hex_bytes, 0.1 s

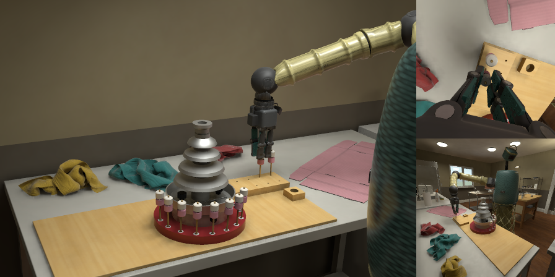R 189 592 1596, 1 100 -1, 47 -1 -88, 19. Base. Camera 715, 1 33 94, 100 -3 0

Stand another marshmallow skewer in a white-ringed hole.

7FB80A75F800800800DE0800800800
